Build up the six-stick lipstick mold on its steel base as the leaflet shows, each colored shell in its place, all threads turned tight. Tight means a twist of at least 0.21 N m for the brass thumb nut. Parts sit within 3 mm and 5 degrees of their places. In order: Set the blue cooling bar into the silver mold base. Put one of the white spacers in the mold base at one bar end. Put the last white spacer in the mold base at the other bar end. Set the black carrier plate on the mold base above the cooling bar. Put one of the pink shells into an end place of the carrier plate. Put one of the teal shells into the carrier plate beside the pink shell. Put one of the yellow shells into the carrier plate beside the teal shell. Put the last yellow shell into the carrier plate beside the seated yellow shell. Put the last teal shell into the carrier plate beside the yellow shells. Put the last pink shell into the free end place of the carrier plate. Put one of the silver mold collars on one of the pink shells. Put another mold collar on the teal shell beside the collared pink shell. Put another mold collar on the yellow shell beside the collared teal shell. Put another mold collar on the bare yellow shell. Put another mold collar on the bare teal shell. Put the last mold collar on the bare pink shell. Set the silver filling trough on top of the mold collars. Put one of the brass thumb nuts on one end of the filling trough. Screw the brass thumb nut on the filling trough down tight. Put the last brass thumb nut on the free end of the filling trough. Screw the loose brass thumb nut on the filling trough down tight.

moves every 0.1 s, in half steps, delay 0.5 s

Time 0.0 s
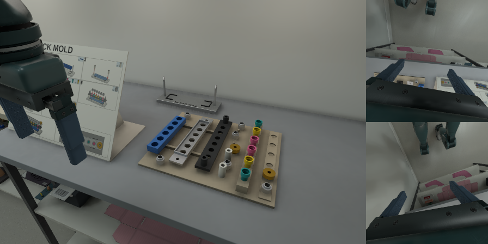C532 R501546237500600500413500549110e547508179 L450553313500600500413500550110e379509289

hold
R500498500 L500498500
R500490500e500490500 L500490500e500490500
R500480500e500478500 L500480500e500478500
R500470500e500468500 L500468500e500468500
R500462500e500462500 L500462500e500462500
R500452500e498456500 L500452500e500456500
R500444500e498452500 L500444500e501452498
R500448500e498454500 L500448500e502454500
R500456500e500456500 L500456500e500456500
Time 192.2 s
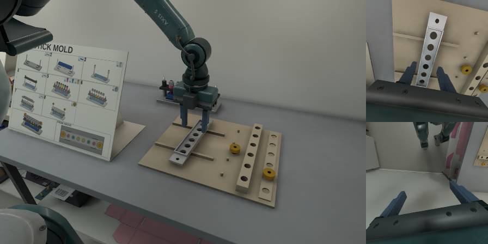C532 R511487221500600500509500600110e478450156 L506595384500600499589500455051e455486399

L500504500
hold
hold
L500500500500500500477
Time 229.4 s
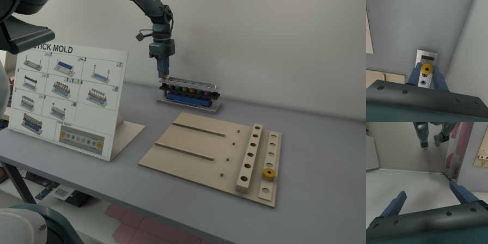C532 R512487221500600500509500600110e478449156 L479583459500600499553501585028e456489399

hold
L499502503500502500500
hold
hold
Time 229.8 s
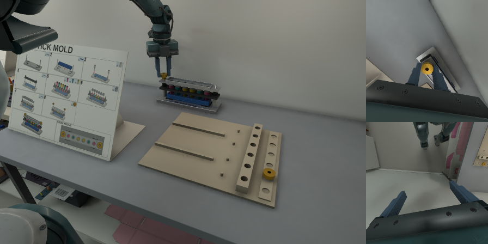C532 R511487221500600500509500600110e478449156 L479583459500600499598500518028e455490399

L500502500500500500500
hold
hold
hold
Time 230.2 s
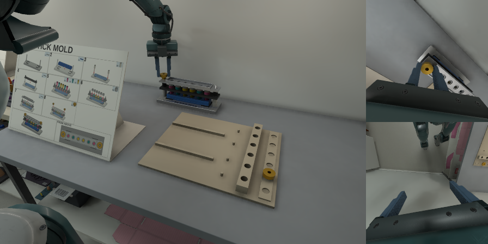C532 R511487221500600500509500600110e478449156 L479583459500600499600500507028e455490399

L500500500
hold
hold
hold
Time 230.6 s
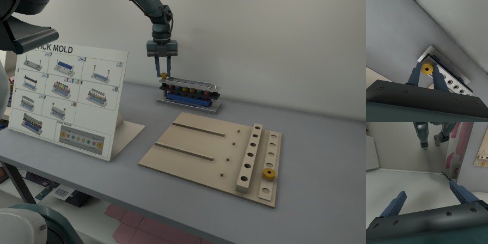C532 R511487221500600500509500600110e478449156 L479583459500600499600500506028e455490399

L500500500500500500510
L500500500500496500509
L499502503500488500500
L501500502500476500500
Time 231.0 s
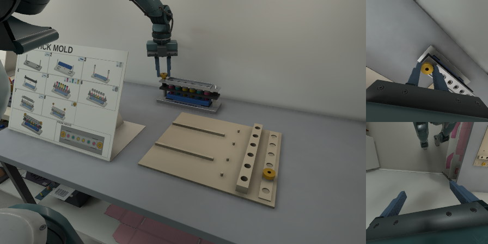C532 R511487221500600500509500600110e478449156 L479583459500600499600500506028e455489399

L500500500500462500500
L500500500500432500500
L500500500500404500500
L500500500500390500500
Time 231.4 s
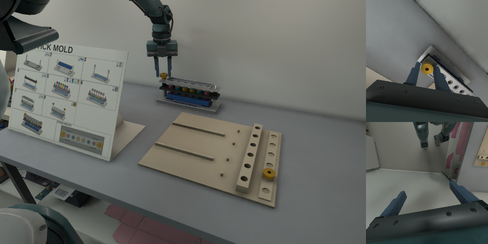C532 R511487221500600500509500600110e478449156 L479583459500600499600500507037e455489399

L500500500500386500500
L500500500500384500500
L502500499500384500500
L500500500500386500500
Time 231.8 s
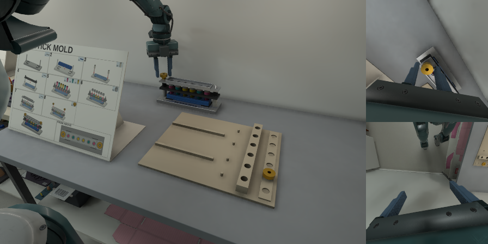C532 R511487221500600500509500600110e478449156 L479583459500600499593500536037e455489399

L500500500500384500500
L500500500500384500500
L502500499500390500500e497500499
L500500500500408500500
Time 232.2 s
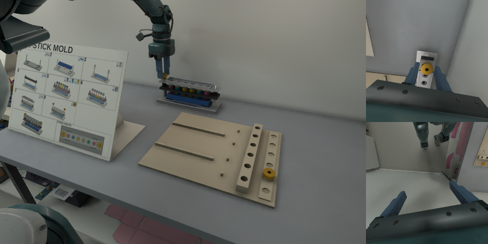C532 R511487221500600500509500600110e478449156 L479583459500600499529501596037e457489399

L500500500500432500500
L498500501500462500500
hold
hold
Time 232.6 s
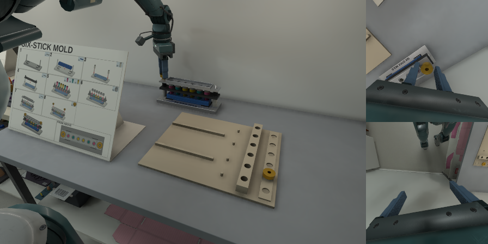C532 R511487221500600500509500600110e478449156 L479583459500600499459501591037e458488399

L500500500500504500479
L500500500500510500500
L500500500500522500500
L500500500500538500500
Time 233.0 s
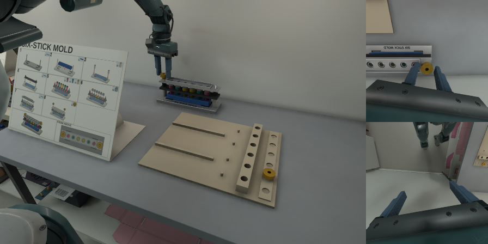C532 R511487221500600500509500600110e478449156 L479583459500600500419500559037e457488399

L500500500500568500500
L500500500500596500500
L500500500500612500500
L500500500500616500500
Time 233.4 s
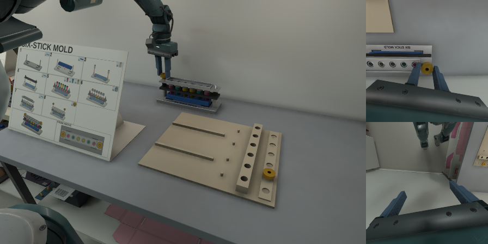C532 R511487221500600500509500600110e478449156 L479583459500600500422500562028e457488399

L498500501500614500500
L498500501500616500500
L498500501500616500500
L498500501500616500500
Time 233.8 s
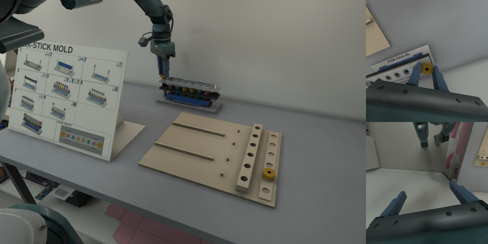C532 R511487221500600500509500600110e478449156 L479583459500600499465501594028e457489399

L498500501500616500500
L498500501500612500500
L499500503500592500500
L499500503500568500500
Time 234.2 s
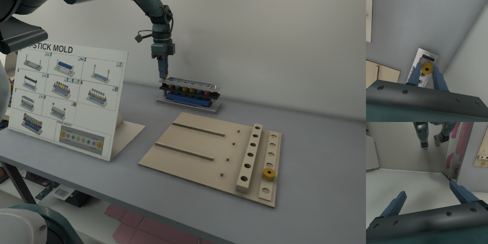C532 R512487221500600500509500600110e478449156 L479583459500600499535501594028e457489399

L499500503500538500500
hold
hold
hold
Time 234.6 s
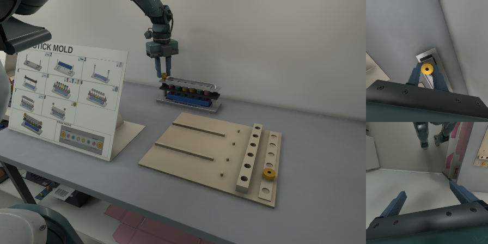C532 R512487221500600500509500600110e478449156 L479583459500600499592500538028e456489399

L499500503503494501510
L499500503503490501509
L501500502500478500500
L502502499500462500500e495506503
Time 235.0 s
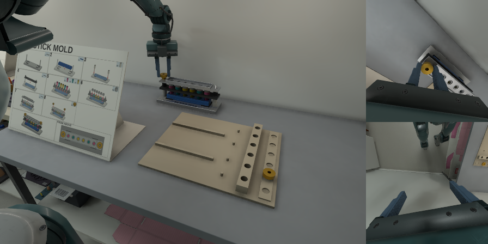C532 R511487221500600500509500600110e478449156 L479583459500600499600500507028e456490399

L502502499500430500500
L502500499500402500500
L498500501500388500500
L500500500500382500500
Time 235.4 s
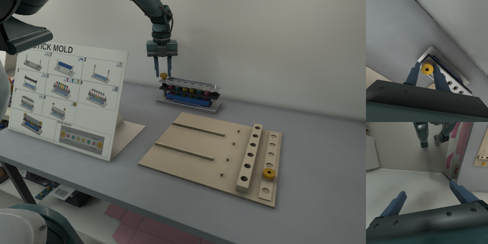C532 R511487221500600500509500600110e478449156 L479583460500600500600500510038e456489399

L500500500500384500500
L502500499500382500500
L500500500500384500500
L500500500500384500500
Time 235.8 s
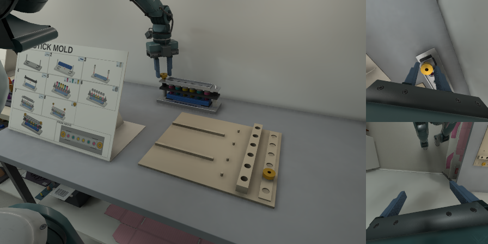C532 R511487221500600500509500600110e478449156 L479583459500600499579501562037e456490399

L500500500500384500500
L502500499500388500500
L502500499500406500500
L500500500500432500500
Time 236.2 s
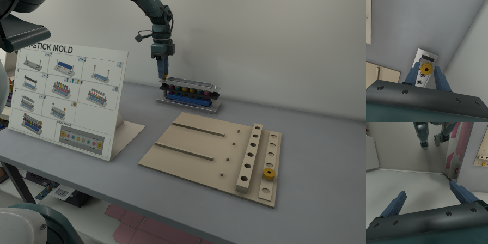C532 R511487221500600500509500600110e478449156 L479583459500600499507501600037e457489399

L500500500500462500500
hold
hold
hold
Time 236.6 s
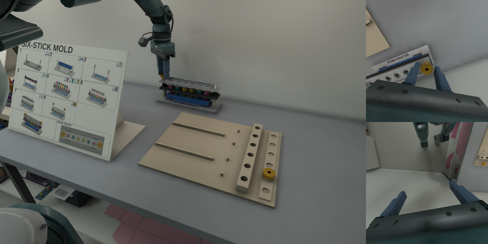C532 R511487221500600500509500600110e478449156 L479583459500600499433500574037e458489399

L500498500500504500480
L500498500500510500500
L500500500499522498500
L500500500499538498500
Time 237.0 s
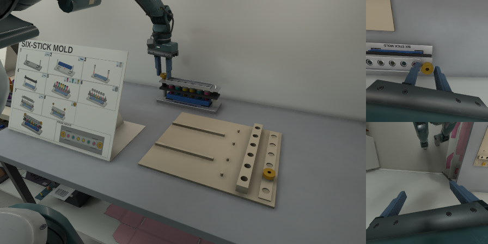C532 R511487221500600500509500600110e478449156 L479583459500600499417500556037e458488399

L500500500500568500500
L500500500500598500500
L500500500500614500500e489506501
L500500500500614500500
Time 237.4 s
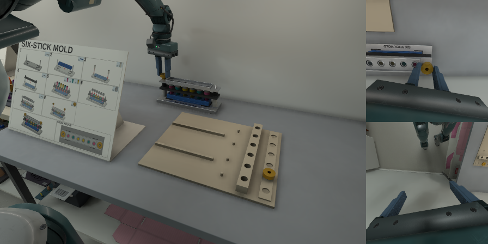C532 R511487221500600500509500600110e478449156 L479583459500600499420500560028e458488399

L500500500500614500500
L498500501500616500500
L498500501500616500500
L498500501500618500500
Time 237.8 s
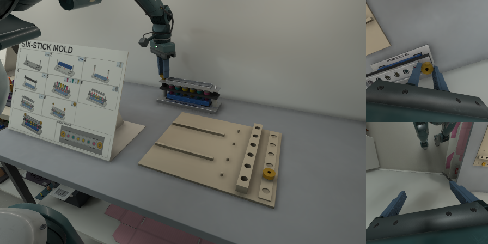C532 R511487221500600500509500600110e478449156 L479583459500600499454501589028e458489399

L498502501500616500500
L498502501500612500500
L499502503500594500500
L499502503500568500500
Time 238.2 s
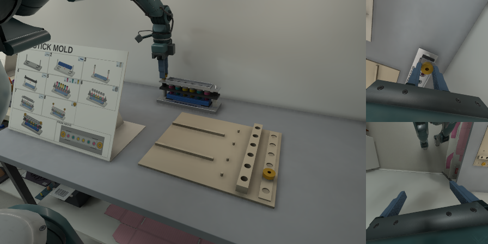C532 R511487221500600500509500600110e478449156 L479583459500600499534501594028e456489399

L499502503500538500500
L499502503500514500500
hold
hold
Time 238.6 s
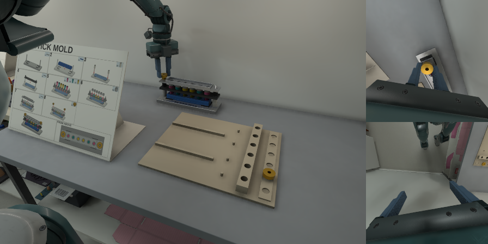C532 R511487221500600500509500600110e478449156 L479583459500600499592500539028e456490399

L500502500500500500500
hold
hold
hold
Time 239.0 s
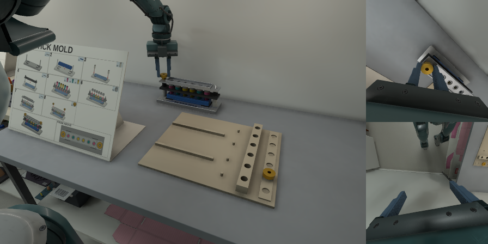C532 R511487221500600500509500600110e478449156 L479583459500600499600500508028e456490399

L500500500
hold
hold
hold
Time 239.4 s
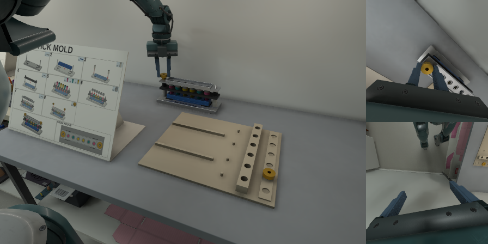C532 R511487221500600500509500600110e478449156 L479583459500600499600500507028e455490399

L500500500500500500510
L501500502500496500509
L499500503500490500500
L499500503500478500500
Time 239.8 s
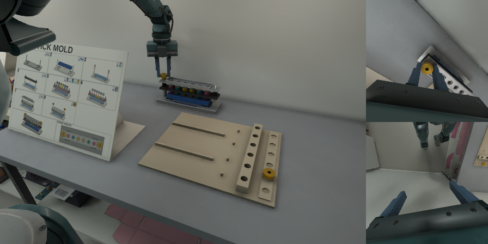C532 R511487221500600500509500600110e478449156 L479583459500600499600500507028e455490399

L499500503500462500500
L502502499500430500500
L502500499500402500500
L500500500500388500500
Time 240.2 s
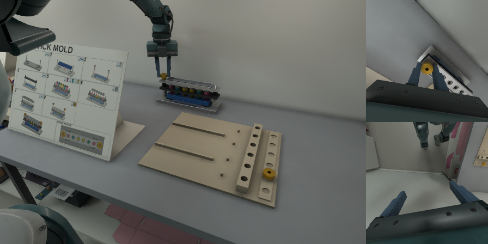C532 R511487221500600500509500600110e478449156 L479583459500600499600500508028e456490399

L501500502500384500500
L500500500500386500500
L500500500500386500500
L500500500500384500500
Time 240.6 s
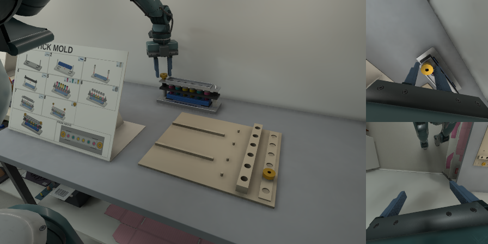C532 R511487221500600500509500600110e478449156 L479583459500600499590500545037e456490399

L502500499500384500500
L500500500498384501500
L500500500498388501500
L500500500500408500500e496502502
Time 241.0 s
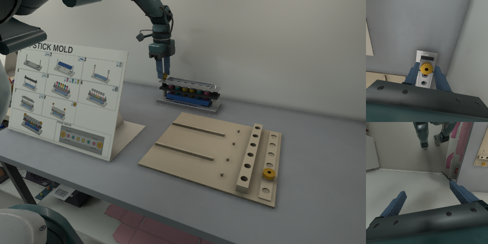C532 R511487221500600500509500600110e478449156 L479583459500600499539501592037e457489399

L500500500500432500500
L500498500500462500500
hold
L502500499
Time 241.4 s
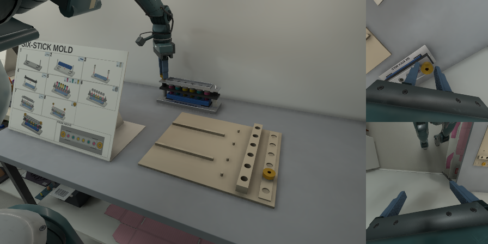C532 R511487221500600500509500600110e478449156 L479583459500600499458501591037e458489399

hold
L500500500500500500480
L500500500500504500500
L500500500500510500500
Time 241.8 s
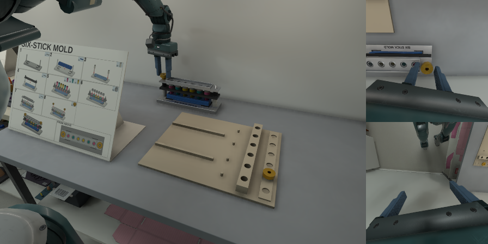C532 R511487221500600500509500600110e478449156 L479583459500600499419501558037e458489399

L500500500500522500500
L500500500500536500500
L500500500500568500500
L500500500500598500500
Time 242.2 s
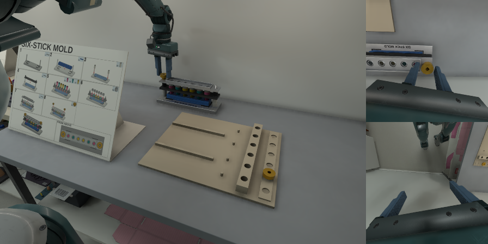C532 R511487221500600500509500600110e478449156 L479583459500600499418501558034e458489399

L500500500500614500500
L500500500500616500500
L500500500500616500500
L498502501500616500500
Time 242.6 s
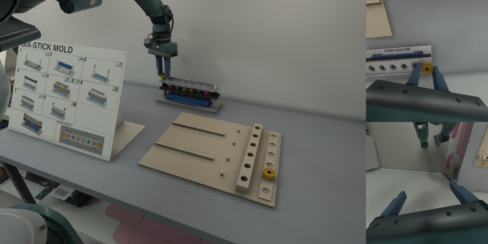C532 R511487221500600500509500600110e478449156 L479583459500600499432501573028e458489399

L498502501500616500500
L498502501500618500500
L499502503500618500500
L499502503500612500500
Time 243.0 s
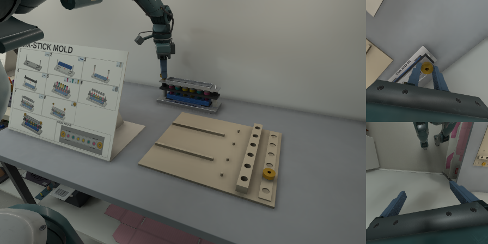C532 R511487221500600500509500600110e478449156 L479583459500600499505501600028e457489399

L499502503500592500500
L499502503500568500500
L499502503500538500500
L499502503500514500500
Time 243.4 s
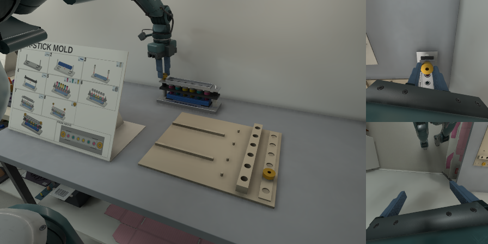C532 R511487221500600500509500600110e478449156 L479583459500600499577501563028e457489399

hold
hold
L500502500500500500500
hold
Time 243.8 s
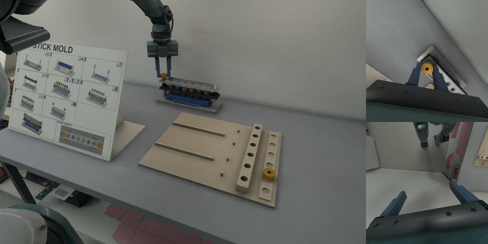C532 R511487221500600500509500600110e478449156 L479583459500600499600500509028e456489399

hold
hold
L499502503500494500510
L499502503500490500509
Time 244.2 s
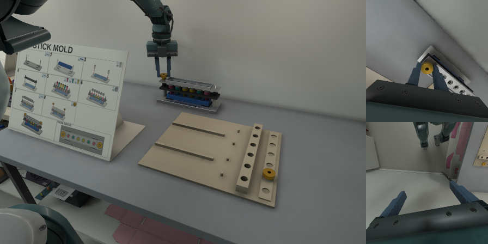C532 R511487221500600500509500600110e478449156 L479583459500600499600500506028e456489399

L501500502500478500500
L503498501500462500500
L500498500500430500500
L500500500500402500500
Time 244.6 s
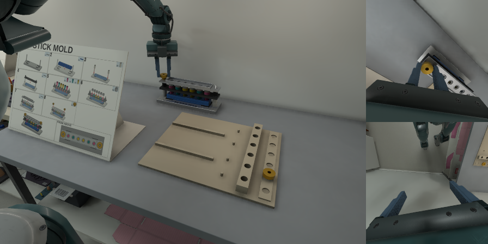C532 R511487221500600500509500600110e478449156 L479583459500600499600500506029e456489399

L500500500500388500500
L500500500500386500500
L500500500500384500500
L500500500500382500500
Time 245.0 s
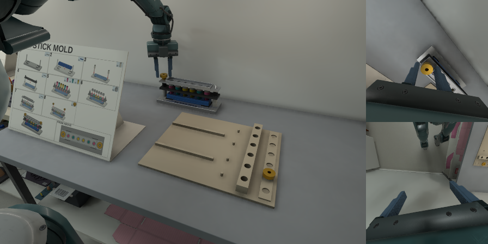C532 R511487221500600500509500600110e478449156 L479583459500600499598500521037e457489399

L500500500500384500500
L500500500500382500500
L502500499500384500500
L502500499500388500500
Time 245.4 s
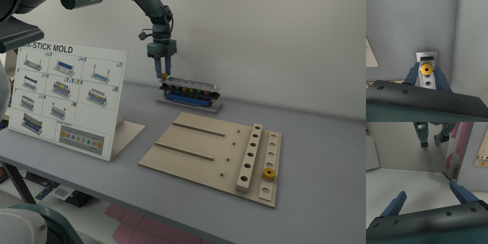C532 R511487221500600500509500600110e478449156 L479583459500600499557501582037e458489399

L500500500500406500500
L500500500500432500500e495504503
L500500500500462500500
hold
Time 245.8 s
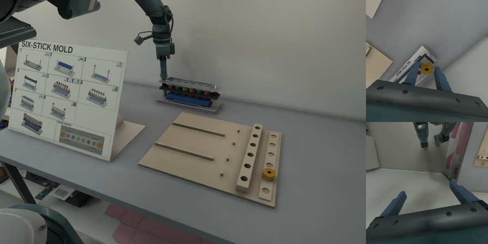C532 R511487221500600500509500600110e478449156 L479583459500600499467501595037e459488399

L498500501500498500500
hold
L500500500
L500500500500500500479
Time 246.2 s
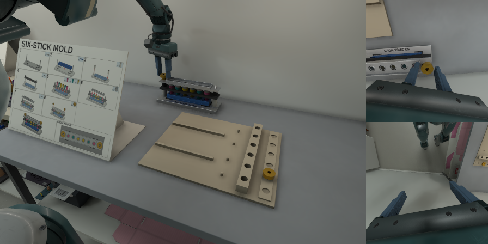C532 R512487221500600500509500600110e478449156 L479583459500600500422500562037e459488399

L500500500500504500500
L500500500500510500500
L500500500500520500500
L500500500500536500500
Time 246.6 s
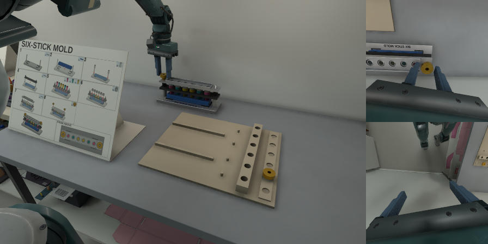C532 R511487221500600500509500600110e478449156 L479583460500600500418500557037e458488399

L500500500500568500500
L500500500500598500500
L500500500500614500500
L500500500500616500500
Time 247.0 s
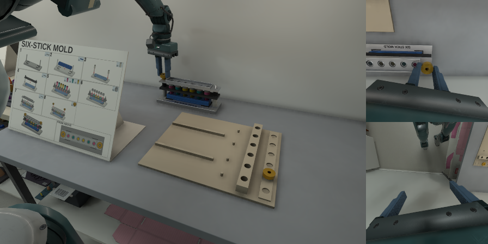C532 R511487221500600500509500600110e478449156 L479583459500600500420500560028e458488399

L498500501500618500500
L498502501500616500500
L498502501500616500500
L499502503500614500500
